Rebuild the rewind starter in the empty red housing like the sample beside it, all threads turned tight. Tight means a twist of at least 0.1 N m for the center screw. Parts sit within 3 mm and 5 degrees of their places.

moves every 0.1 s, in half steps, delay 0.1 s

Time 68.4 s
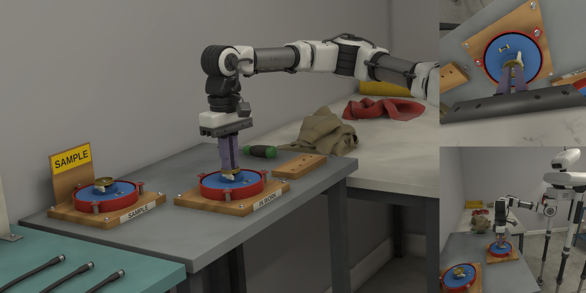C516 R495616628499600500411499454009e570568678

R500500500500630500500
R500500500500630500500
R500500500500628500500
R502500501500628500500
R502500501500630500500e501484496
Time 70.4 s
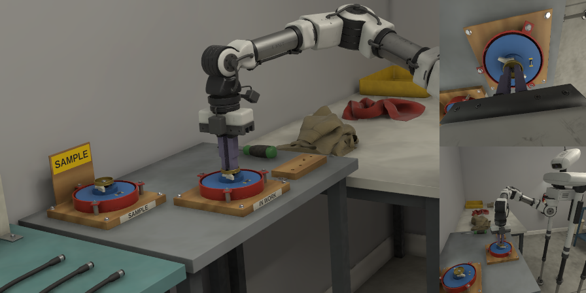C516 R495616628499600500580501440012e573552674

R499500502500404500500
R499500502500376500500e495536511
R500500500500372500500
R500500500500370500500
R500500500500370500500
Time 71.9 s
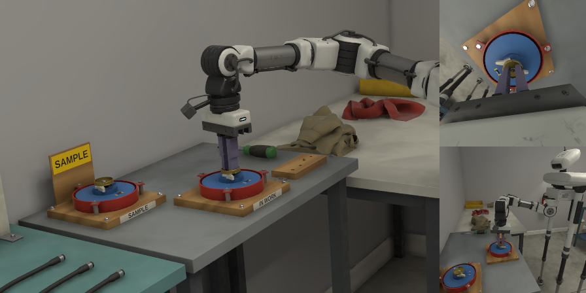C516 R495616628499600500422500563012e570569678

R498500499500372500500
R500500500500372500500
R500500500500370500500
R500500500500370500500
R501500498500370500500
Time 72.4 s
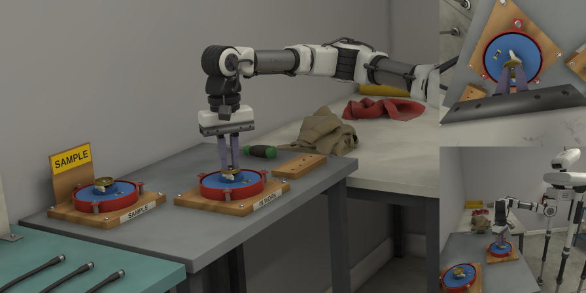C516 R495616629499600500410499457012e569573678

R500500500500372500500e504488501
R500500500500372500500
R500500500501372498500
R500502500500370500500
R500500500500378500495
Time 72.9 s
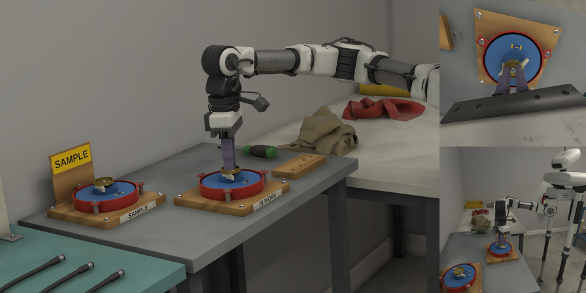C516 R495616628499600500498500400012e569573678

R500500500500420500500
hold
R501500498500494500500
hold
hold
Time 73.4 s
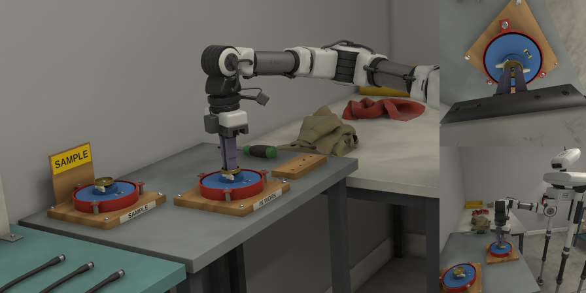C516 R495616629499600500544500410009e569574678

R501500498500550500500
R501502498500600500500
R501502498500628500500
R501502498500630500500
R500502500498630499500
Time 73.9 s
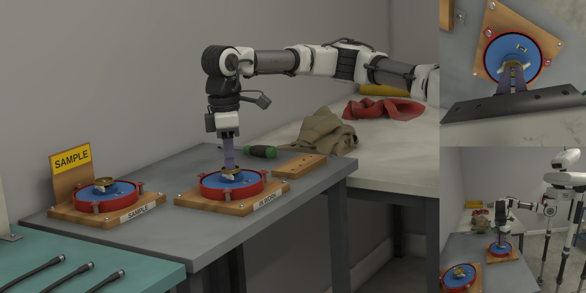C516 R495616629499600500480500402009e569571678

R500502500498630499500
R500502500500630500500
R500502500500630500500
R500502500500628500500
R500502500500628500500
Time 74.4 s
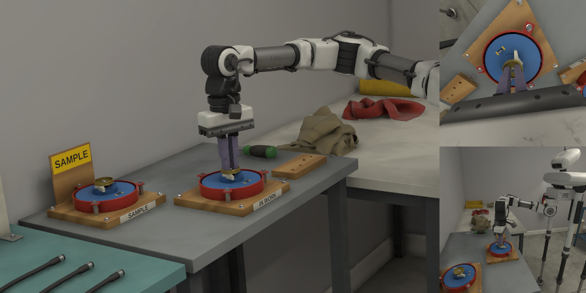C516 R495616628499600500403499475009e570567678

R500502500500628500500
R500502500500630500500
R500502500500630500500
R500502500500630500500
R502502501500628500500e503482497
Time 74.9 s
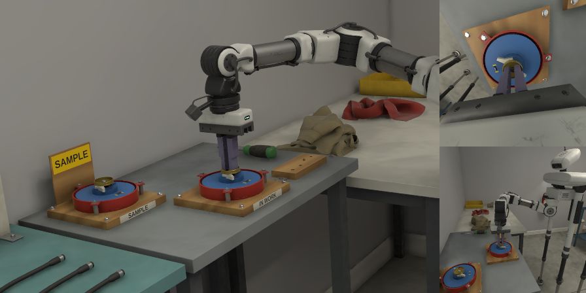C516 R495616628499600500435500576009e571561677

R502502501500628500500
R502502501500630500500
R502502501501630498500
R502502499501628498500
R502502499501628498500e501496498
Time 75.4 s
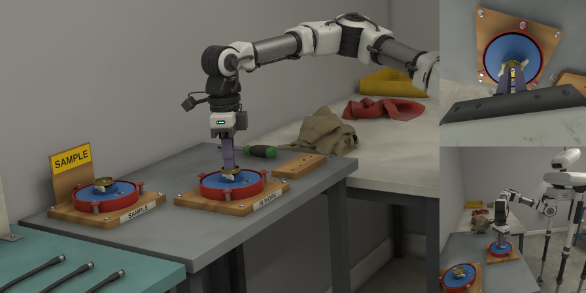C516 R495616628499600500541501591009e572555675

R502502499500630500500e500502500
R502502499500630500500
R502502499501628498500e500500500
R501502498501628498500e498502499
R501502498498628499500
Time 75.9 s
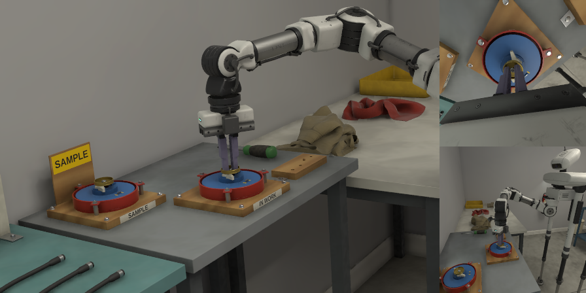C516 R495616628499600500600501503009e573555675

R501502498500620500503
R500502500500580500500
R500502500501526498500
R500500500500456500500
R501498498498404499500e497530512
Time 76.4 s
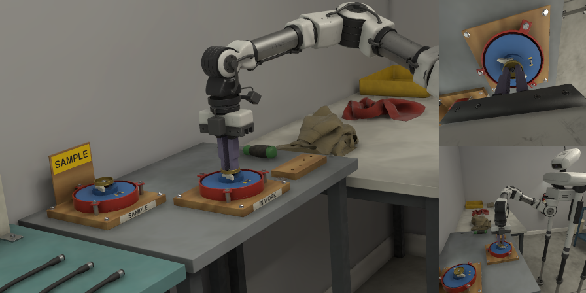C516 R495616628499600500582501442012e573551674

R500498500500376500500
R499500502500372500500
R500500500500370500500
R500500500500372500500
R500500500500372500500
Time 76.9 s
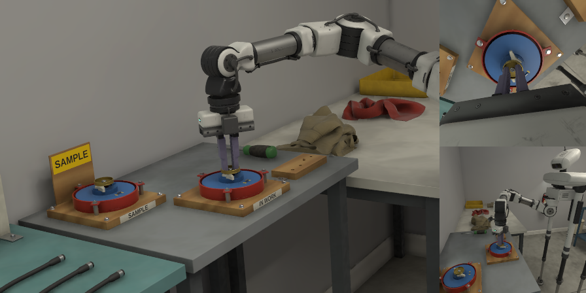C516 R495616628500600499590501543012e572559676

R500500500500370500500
R500500500500370500500
R500500500500370500500
R500502500500372500500
R500500500499372502500
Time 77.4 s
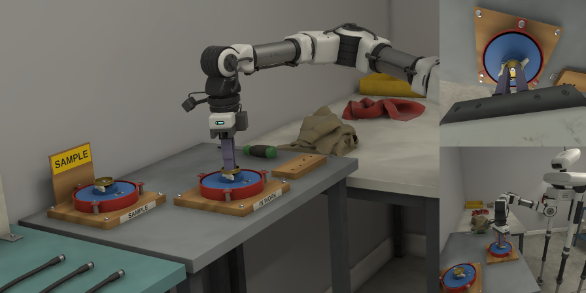C516 R495616628500600500500500600012e571565677

R500500500500372500500e495526503
R500500500500370500500
R499502498500370500500
R500500500500370500500
R500500500500372500500
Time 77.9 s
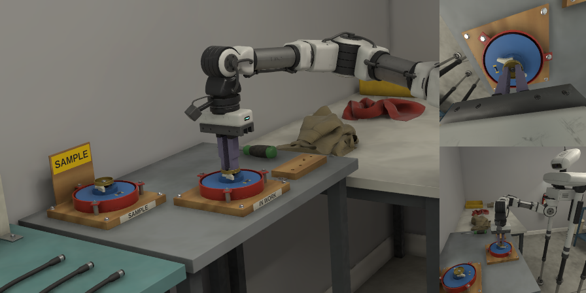C516 R495616628499600500410499544012e570570678

R500500500500372500500
R500500500500370500500
R500500500500370500500
R500500500500372500500
R500500500500372500500
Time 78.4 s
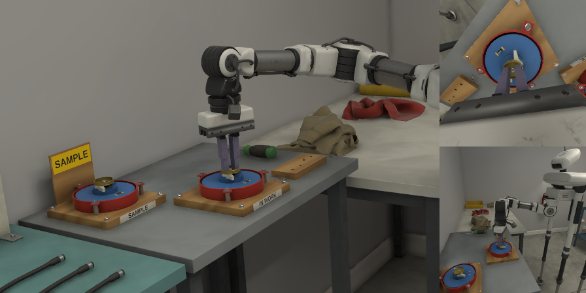C516 R495616628499600500421499438012e569573678

R500500500500370500500e499488498
R500500500500370500500
R500500500500372500500
R500500500500380500488
R500500500500420500500
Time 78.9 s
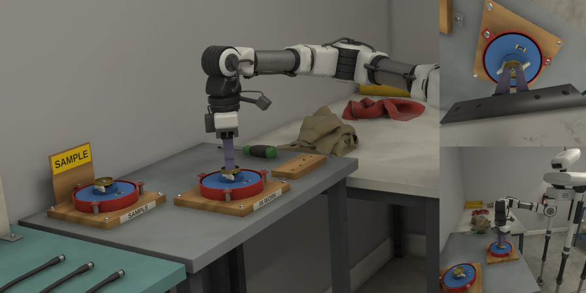C516 R495616628499600499520500402012e569574678

hold
R501500498500494500500
hold
hold
hold
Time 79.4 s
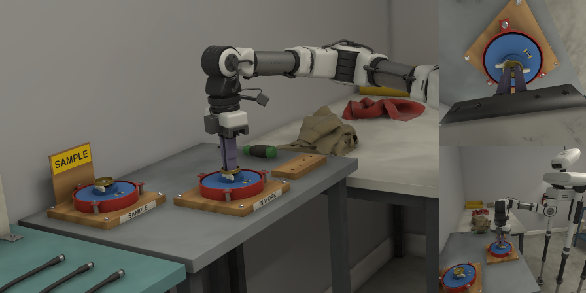C516 R495616629499600500544500410009e569574678

hold
R500500500500546500500
R500500500500590500500
R500500500500616500500
R500500500500616500500
R500500500500616500500
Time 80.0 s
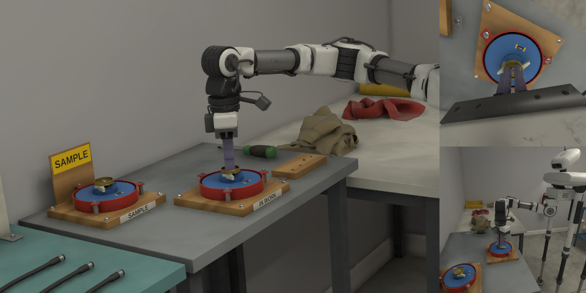C516 R495616628499600500476500403008e570571678

R500500500500616500500
R500500500500618500500
R500500500500618500500
R500500500500618500500
R500500500500616500500
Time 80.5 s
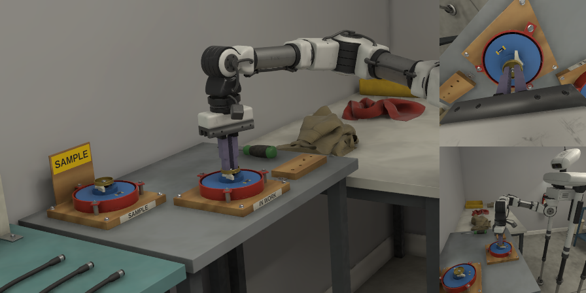C516 R495616628499600500405499469009e570567678

R500500500500616500500
R500500500500618500500
R502500501500618500500
R502500501500618500500
R502500499500616500500
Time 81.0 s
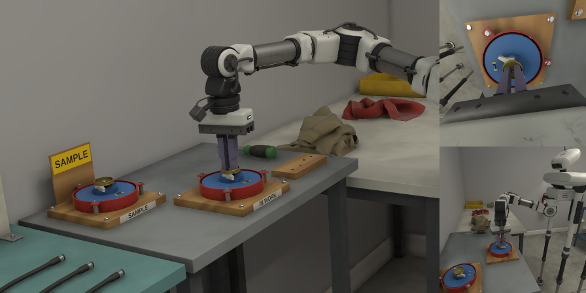C516 R495616628499600500424499565009e571562677

R502500499500616500500
R502500499500616500500
R500500500500472500500
hold
hold
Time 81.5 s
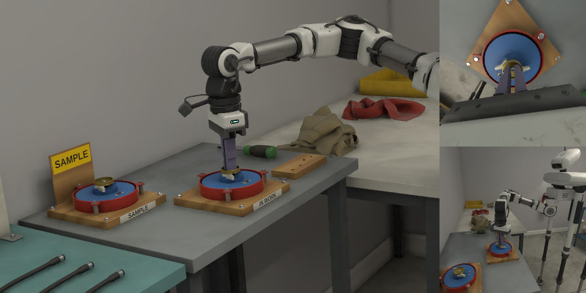C516 R495616629499600500450499586009e572560676

hold
hold
R498500499500550500500
R498500499500600500500
R498500499500626500500
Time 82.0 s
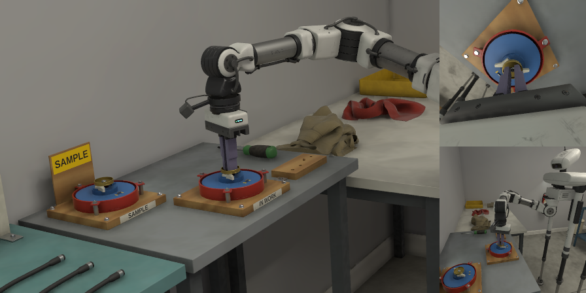C516 R495616628499600500473500596009e572558676

R498500499499628502500
R498500499500630500500e503486497
R500500500500622500500e500500500
R500500500500580500500
R501500498500534500510
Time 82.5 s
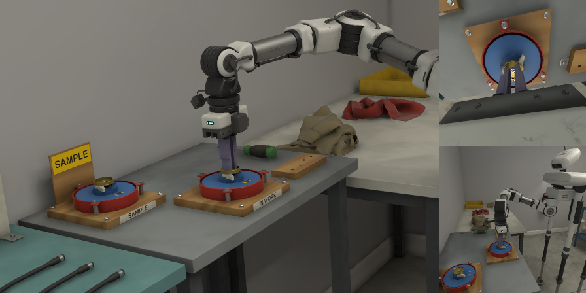C516 R495616629499600500566501575009e572555675

R501500498500508500503
hold
hold
hold
hold
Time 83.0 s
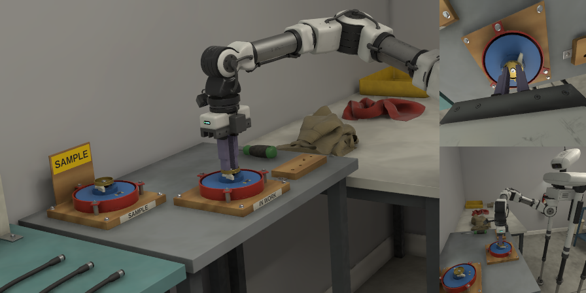C516 R495616628499600500569501573012e572555675

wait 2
R500488500
R500474500
R499456502500498500500
R504444501502492501540e505484497
R515438500509472505540e509496505
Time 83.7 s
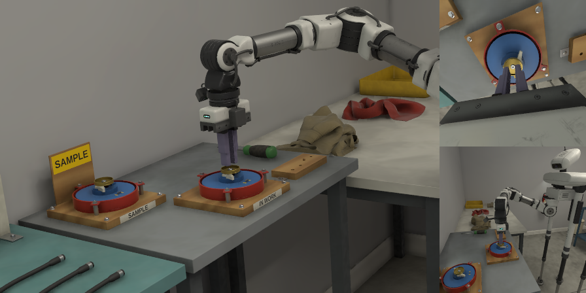C516 R495610628499600500568501573012e573552674

R528438498516450511540e519496512
R534444497521436514540e531488515
R534450497520432518540e541478516
R535454495517430520540e550484523
R533456495515432521500
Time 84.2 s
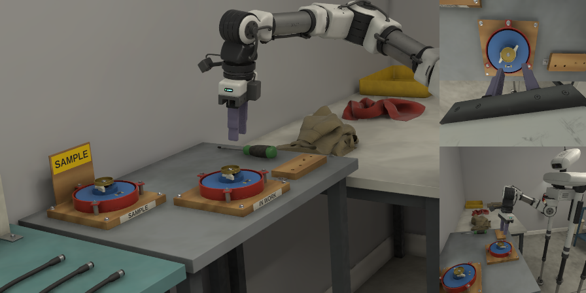C516 R502596628485598511528493596052e582549679

R531458492513436520500
R527462493509444519500
R519472493504460514500
R511482497502474509500
R505492497501486504500
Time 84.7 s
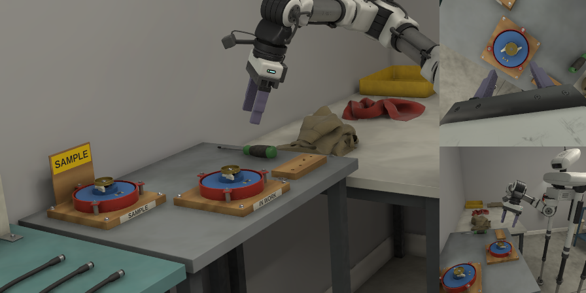C516 R509586626465593508483485597070e592551684

R502496499
R501500498499498502500
hold
R500500500
hold
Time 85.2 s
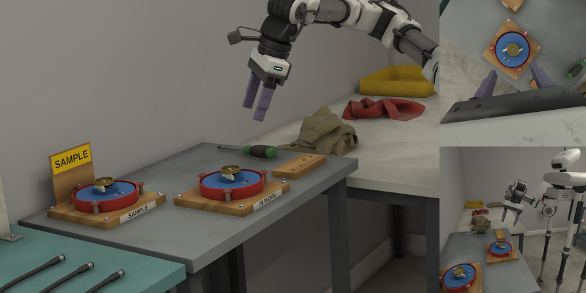C516 R509586626462592506478485596070e593551685

hold
hold
hold
hold
hold
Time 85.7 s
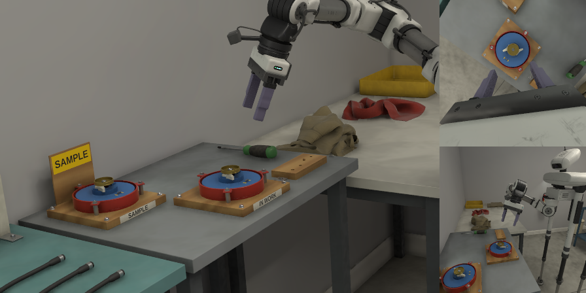C516 R509586626462592506479485596070e593551685

hold
hold
hold
hold
hold
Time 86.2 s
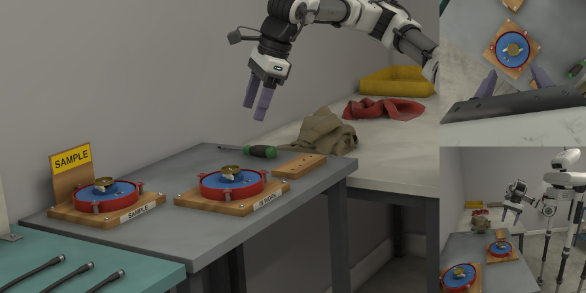C516 R509586626462592506479485596070e593551685

done
